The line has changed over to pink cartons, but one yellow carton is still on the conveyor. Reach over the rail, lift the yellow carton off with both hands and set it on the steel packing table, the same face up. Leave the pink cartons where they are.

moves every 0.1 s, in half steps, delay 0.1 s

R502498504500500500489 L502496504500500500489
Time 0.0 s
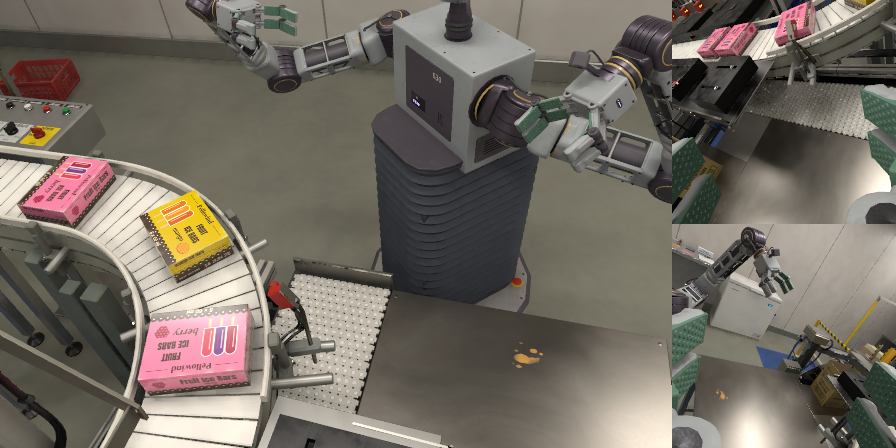C546 R451637523576507435437480425112e435712615 L568650424424550459463519591112e658708465

R496502500501502502500 L488498503497502499500
R486506493503504507478 L467502504497508497478
R475514485505508511500 L441506505493512494500
R469520479508512514488 L421510505492516493487
R460524474511514519500 L406512506490520492500
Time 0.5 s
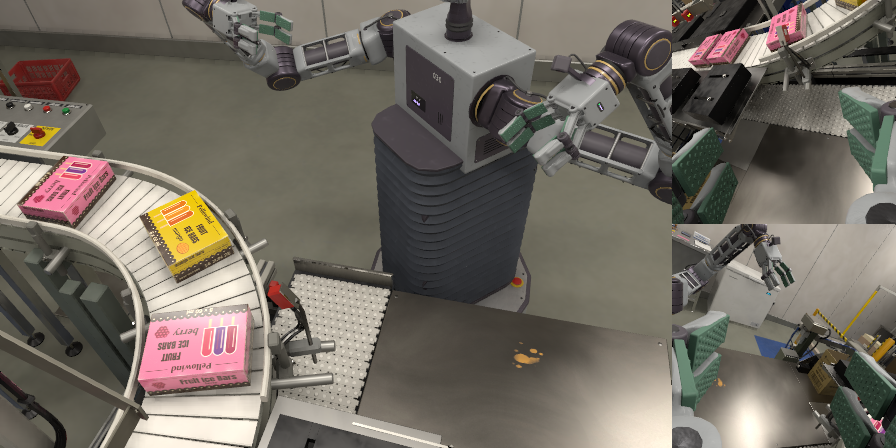C546 R446641520571515431435478428082e434709615 L557651424423552463472524593083e655704460

R456526472512516521485 L398514507488522492486e465472448
R458528471512516521500 L393516507488524492500e455474439
R455528470512516521486 L393514507488524492486
R455528470512516521500 L393514507488524492500
R456528472512516521486 L393514507487524491486
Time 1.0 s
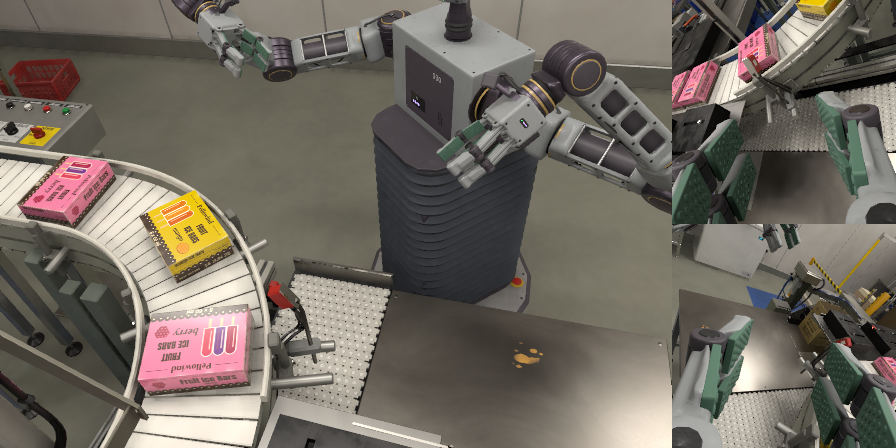C546 R433649511556536425430473434057e434701614 L528656425421555474495536593057e644696445

R456528472511516524500 L393516507487524491500
R455528470511516524486 L393516507488522492486
R455528470512518521500 L393516507488522492500
R455528470512518521486 L393516507488524492486
R456528472512516521500 L392516505488524492500
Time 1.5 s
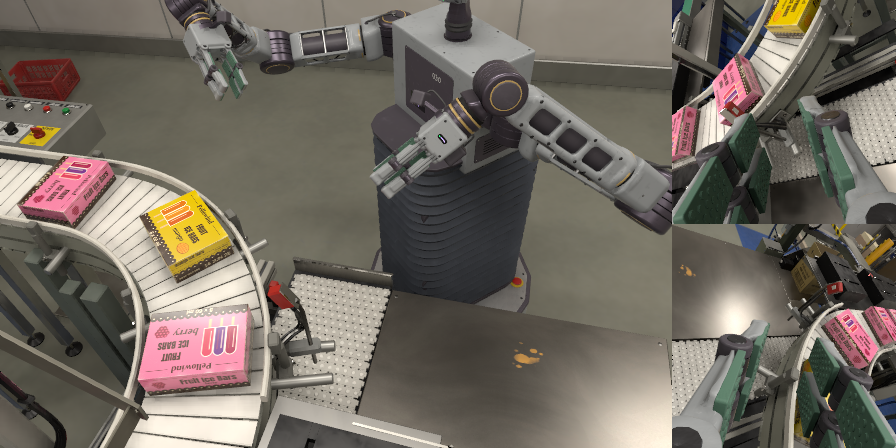C546 R421658502536553424427465441027e433694612 L499662425422561486519545587027e622689429

R456528472512516521500 L392518505488522492500
R456528472510516522500 L393518507488522492500
R456528472511516524500 L395518506488522492500e396490475
R456528472513516523500 L395520506487522491500
R456528472510516522500 L395520506485522491500
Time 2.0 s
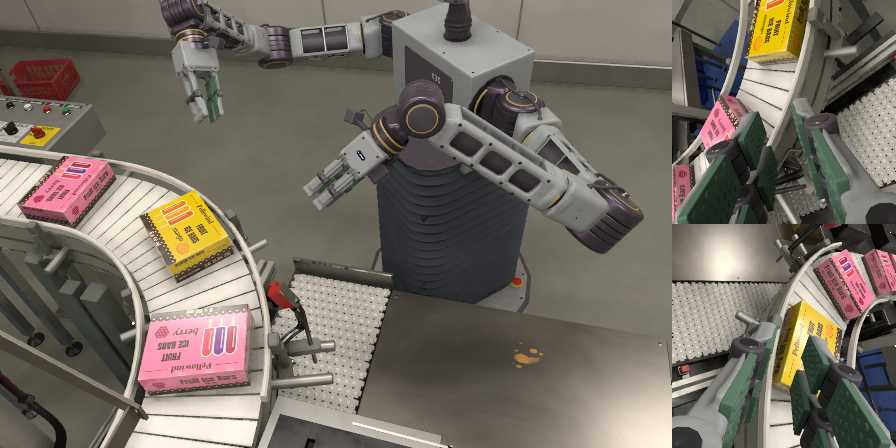C546 R408666493514567427427457447024e434688608 L469668426426567496541551576024e594687421

R455530470510518522500 L394524504488524492500
R455530470512518521500 L394524504488524492500
R458528471512516521500 L394524504488522492500
R458530471510516522500 L396526503486522493500
R462528474510516522500 L403526505486520493500
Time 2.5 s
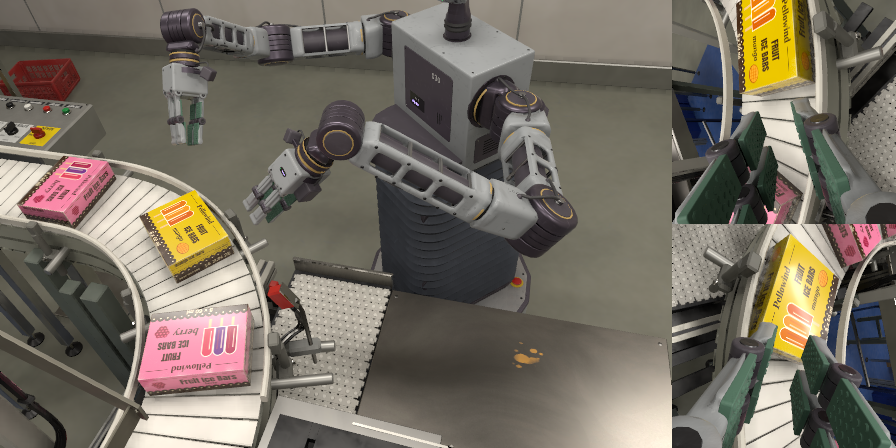C546 R396676485490575435429448452024e436684602 L440676426432573504561554558024e565686421

R466524478509514520500 L415524506489518494500
R475518483507510516500 L434518504491514495500
R482512489505508511500 L454512501494510496500
R493506494 L475506503496506500500
R498500501499502503500
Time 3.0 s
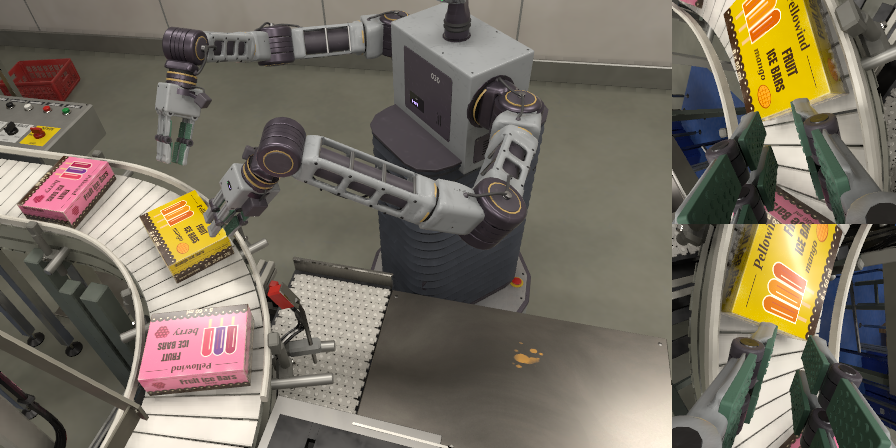C546 R389681480475577441432443454024e437682597 L424682426436577508570554547024e549685426

L501496502498500501500
R502498504
R502498504500500500500
hold
L502494504
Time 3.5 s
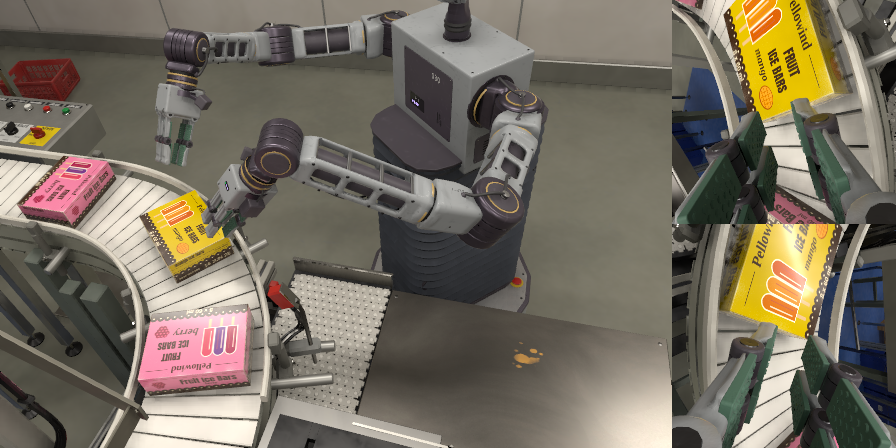C546 R389681480474576441432442455024e437682597 L424682426436577507570554546024e549685426

L502492505
L502492505
hold
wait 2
R489514501 L494514492
R477534497 L485532481
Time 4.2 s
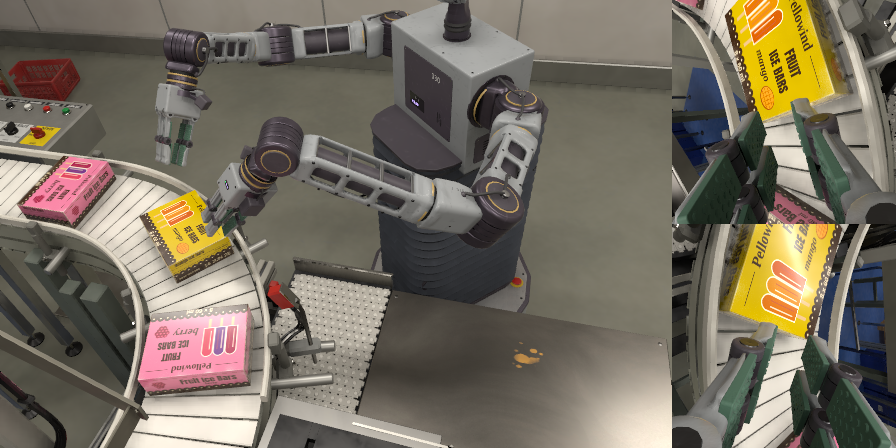C546 R389681480474576441432442455024e437683597 L424681426436576507570554546024e549685426

R466552493 L476550471
R463558491 L473560470
R466566489 L473566475
R476566487 L473564484
R489556485 L477554497
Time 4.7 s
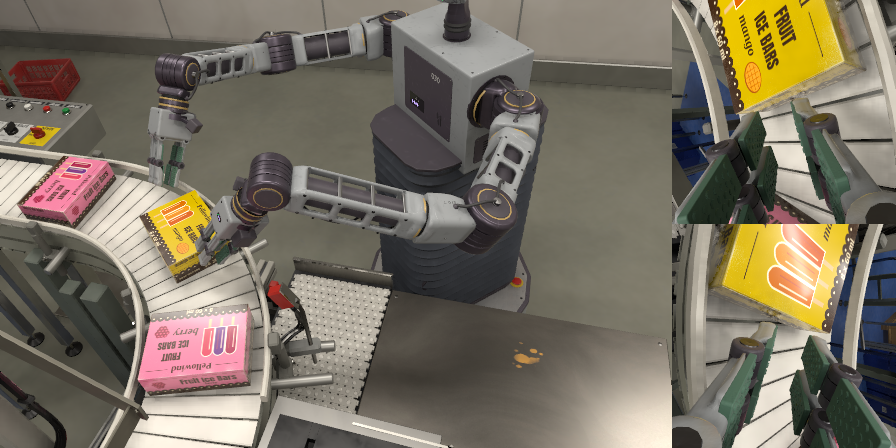C546 R380697476475577441432443455024e437690594 L417697418436577508570554546024e546691427

R497542484 L482540508
R507524481 L484520518
R513508481 L486508522e484498509
R514498483 L488500523
R517498484 L489498525
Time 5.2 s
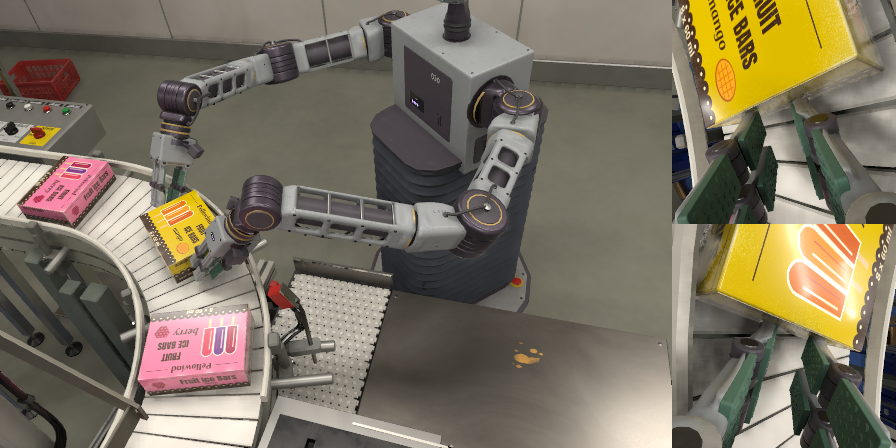C546 R379706472474577441432442455024e438692591 L412705420436577507570554546024e544693428

R517498484 L487498526
hold
hold
hold
R516482486 L493480523
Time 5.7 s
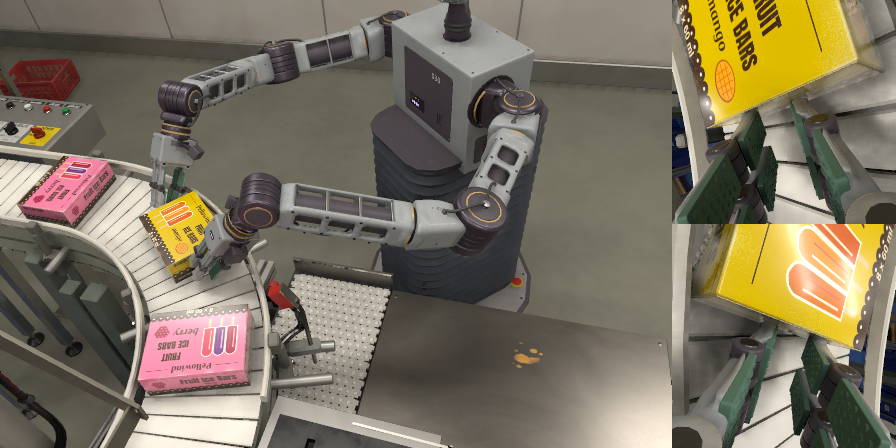C546 R379706471473577442432442455024e438692591 L412705420436577506570554547024e544692428

R517462488 L492460521
R521432493 L497432523
R530414497 L504414529
R538412502 L516412535
R542428505 L519428537
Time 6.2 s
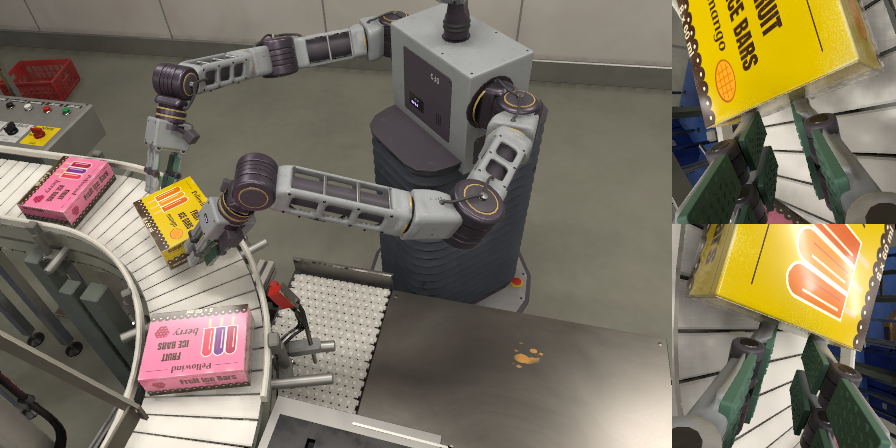C546 R381691473473577442432443455024e439684590 L414690421437577505570554547024e542686429

R533456500 L510458533
L498482525
R515494489 L492494521
hold
hold
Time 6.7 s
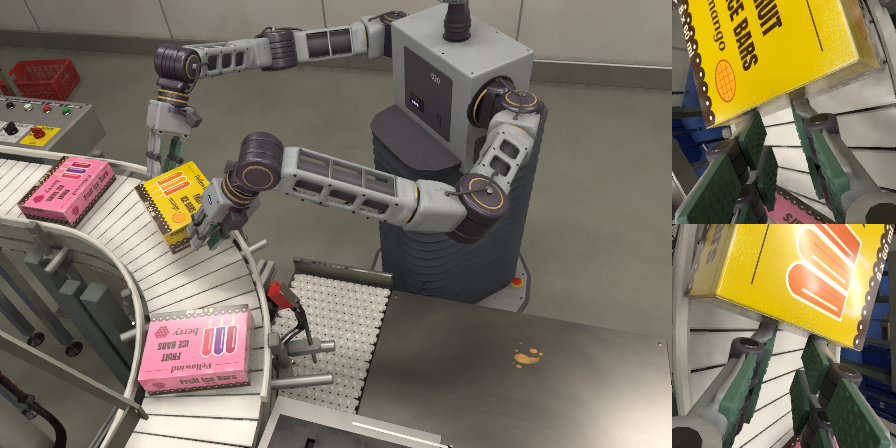C546 R383687474473577442432443455024e439682591 L416686423437577506570554547024e543684429

hold
R538486487 L518486520503502503500
R561480483497494499500e504508489 L543480518503500503500
R585472479497492499500 L570474514501498502500
R601472476497490497500 L587470513501498502500
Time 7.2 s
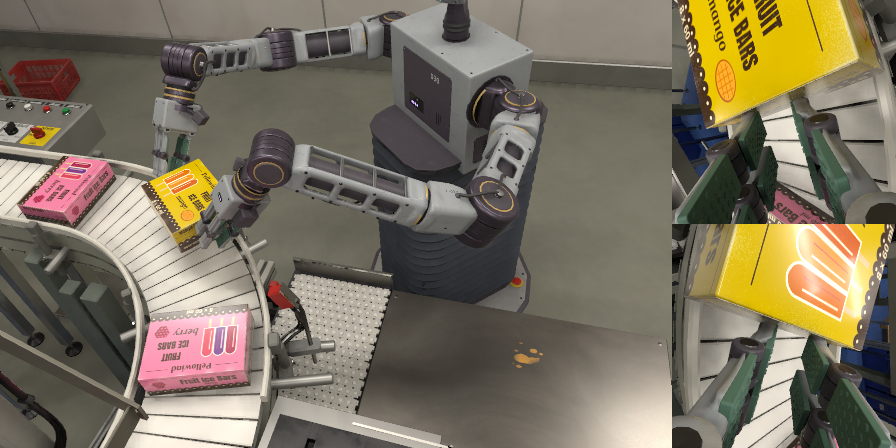C546 R391684473474577442432443454024e439683591 L425684422437577504569554548024e551685425

R611472474495490498500 L597472511503498503500
R615476474497490497500 L601476509503498503500
R616480471497488497500 L603482508503496501500
R616486469497486497500 L604486505503496501500
R615492467497486497500 L604494505503496501500
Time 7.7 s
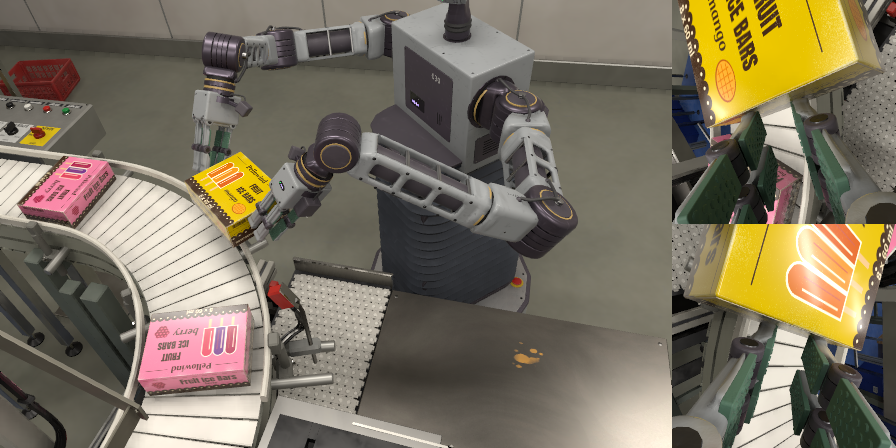C546 R417680468477577440436442450024e439682591 L454680420436577500565555552024e576687420

R614500466497486497500 L605500503503494501500
R615508463497486497500 L604508501503494501500
R612516462497486497500 L601516500503494501500
R609526459497484497500 L598526497504492500500
R604534457497484497500 L593536497503492501500
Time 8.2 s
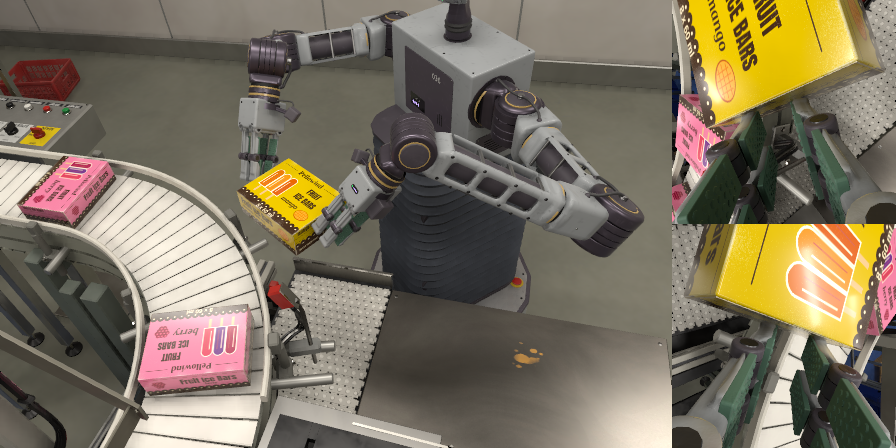C546 R442684460483577438440442444024e441683585 L483684416436577494560555558024e606690423

R599544457497484497500 L589546497503492501500
R595554459497482497500 L587554498503490501500
R591562458497482497500 L581562498503490501500e599504554
R587568458497484497500 L573570497503490501500
R580572459497484497500 L569574497503490501500
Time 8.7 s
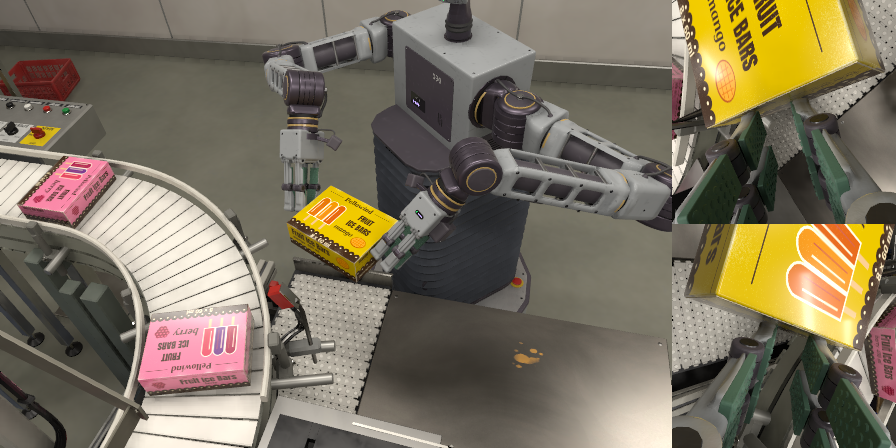C546 R462701450490577437447442438024e444691578 L508700411437577487553555565024e636691438

R578578460497482497500 L566580501503490501500
R576582463497482497500e523552463 L563584502503490501500
R573582467497484497500 L559584504503490501500e554500561
R572584469497484497500 L555586506501490502500e547500560
R570588470497484497500 L554590508502490504500e540502559
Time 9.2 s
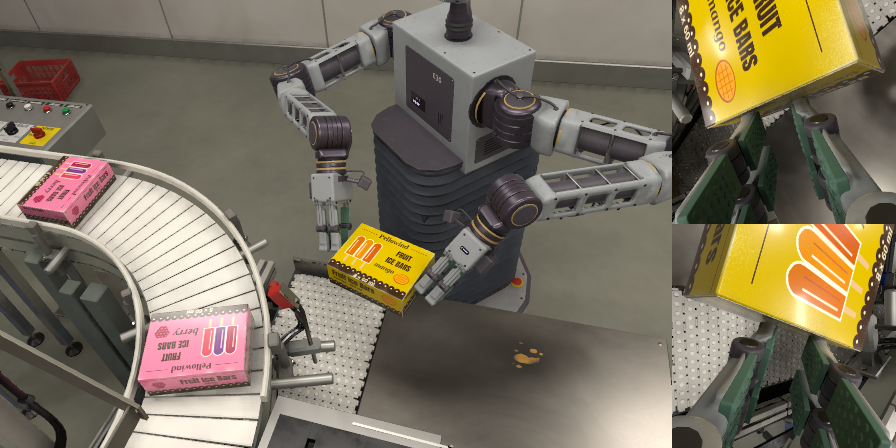C546 R476724442498577437455443431024e448703572 L526723408440577479545554571024e654690457

R568586471497484497500 L551588510503490503500
R567586474497484497500 L549588511503490501500
R567590474497484497500 L547594512501490502500
R565590475497484497500 L545594512501490502500e515494533
R564592477497484497500 L542594514503492501500e510500522
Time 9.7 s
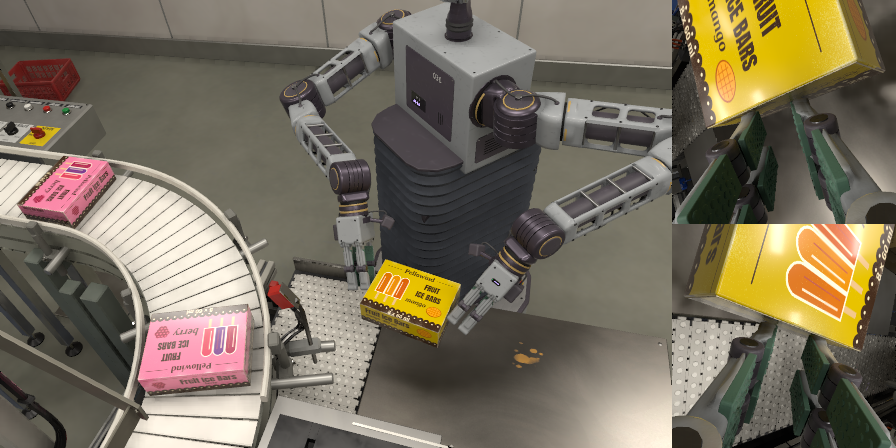C546 R489750435506578437463443426024e454714567 L542749407442577472537555575024e662687472

R562594481497486497500 L539594513503492503500e506498513
R562594481497486497500 L535598515502492504500e502500504
R558594482497486497500 L533596514501492502500e500508496
R554596484496488495500 L528598514501492502500e496520486
R551596486496488495500 L524598513501494502500e494532483
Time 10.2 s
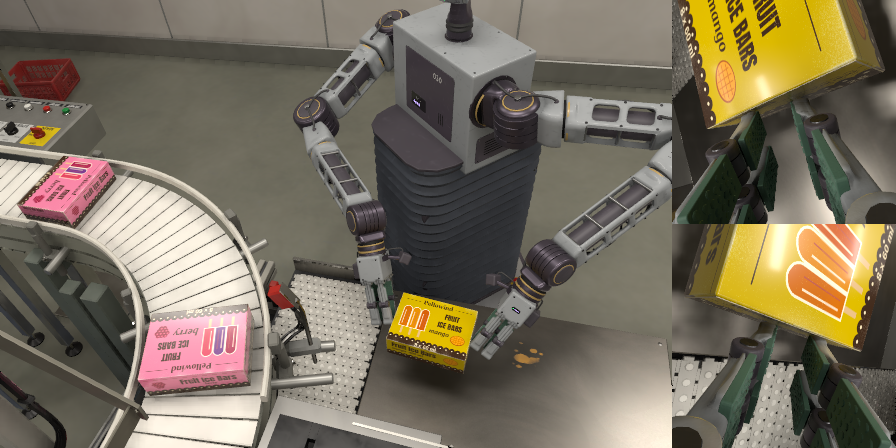C546 R499777431512578438471443423024e463725562 L555777408445577467529555579024e664688475

R544586491497490497500 L513588514501496502500e494544481
R539572493e528522489 L506574513e494546483
R531550495497496497500e531528490 L496552511502500504500e493538484
R525538497 L492540510
R523520496 L486522508
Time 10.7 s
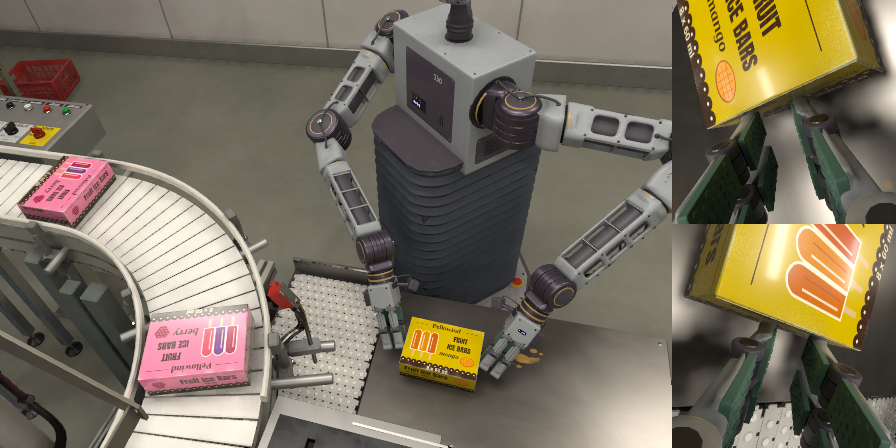C546 R502797429514578439474443422024e469734561 L560796409446577466526554580024e663698474

R521512497 L486514508
R522502499
R521502497498496496500
L485504507
hold
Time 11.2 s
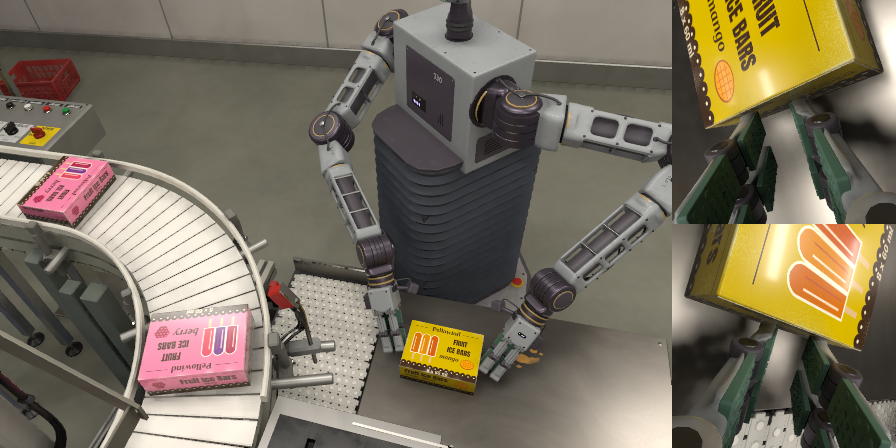C546 R502799429515577438474442423024e470735561 L560798409445576465525555580025e663700473

R519500498 L487502506
R510500502 L497500503
R496496506 L510498498
R483488512 L523488494
R470474516500500500526 L533474490499500498525
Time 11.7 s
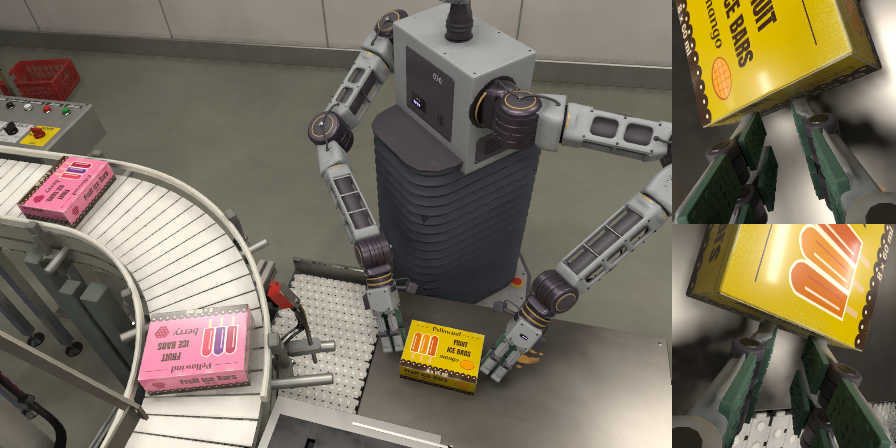C546 R501798430516577438474442422024e468735562 L562798408445576466526554580024e663695472

R472448520 L532450492495500498500
R475428522500500500540 L525428493489500496540
R484414523500500500536 L522414495486500493532
R488408523500500500540 L520410495485500491537e510458546
R490410522500500500526 L517412494486500493500e512464550
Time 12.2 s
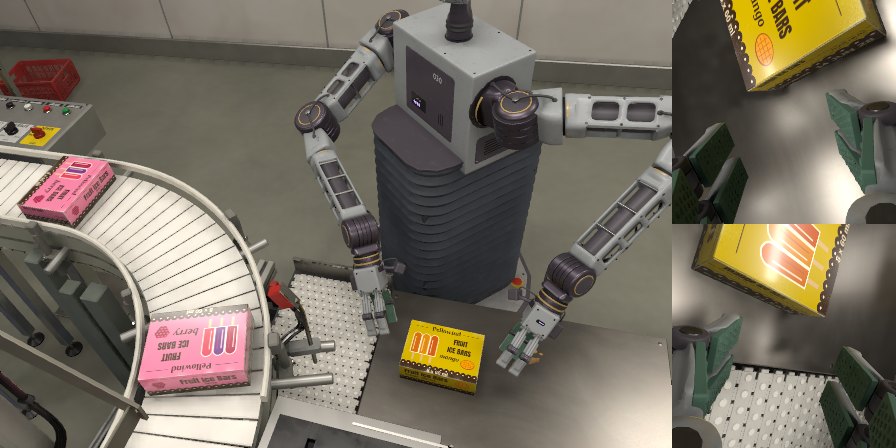C546 R495780435516576438474442423083e459727568 L569779406449576459529560575083e665680481

R491420519500500500529 L514420496484500494530e507470543
R496436515 L510436498488500497500e501474530
R496452511 L508454498492500497500e500480520
R499474507 L505474498e500492509
hold
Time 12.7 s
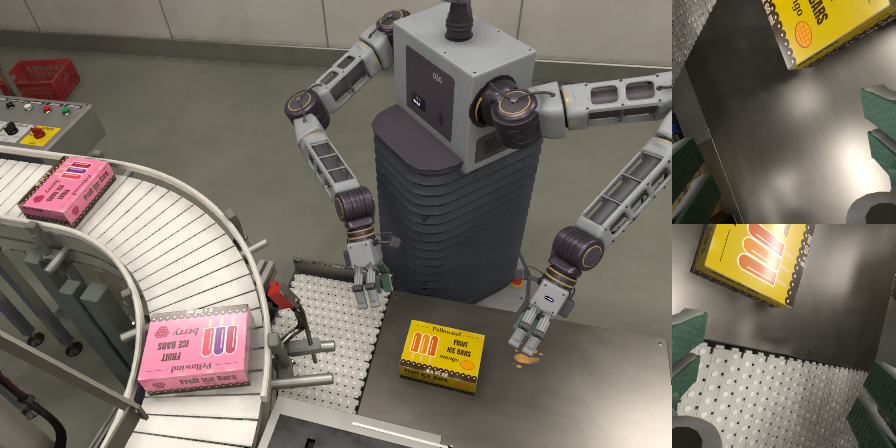C546 R493765438516576438474442423112e454721570 L571765405452574453532565569112e666674490

hold
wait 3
R502496504
R500494504
R500494504
hold
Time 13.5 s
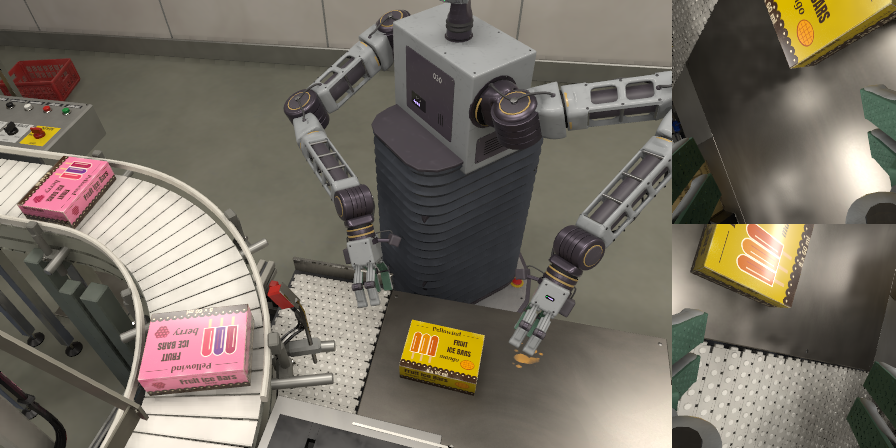C546 R493765439516577438474442423112e454721570 L571765405452574453532565569112e666674490

hold
hold
hold
hold
hold
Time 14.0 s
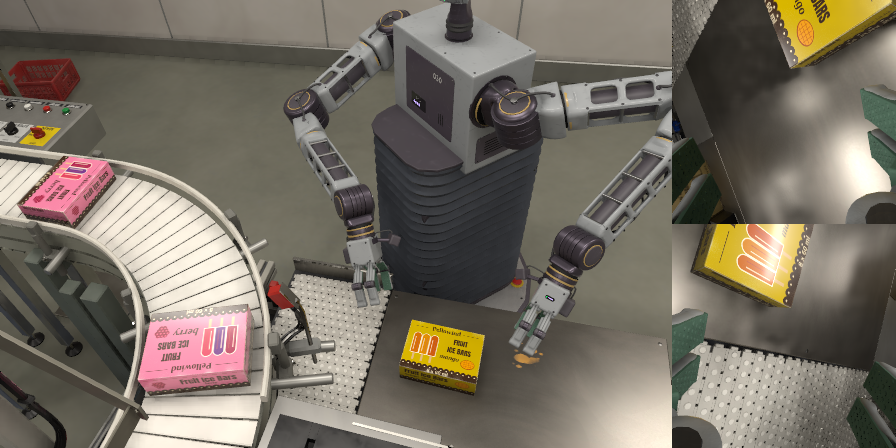C546 R493765439516577438474442423112e454721570 L571765405452574453532565569112e666674490

hold
hold
hold
hold
hold
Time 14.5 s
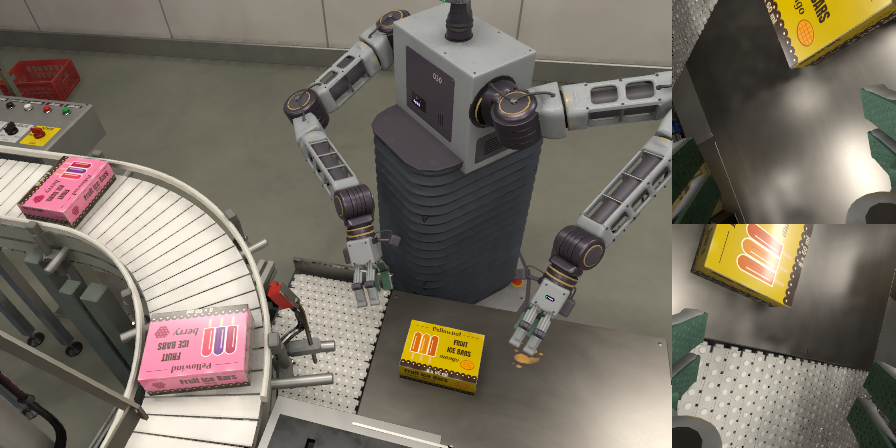C546 R493765439516577438474442423112e454721570 L571765405452574453532565569112e666674490

done
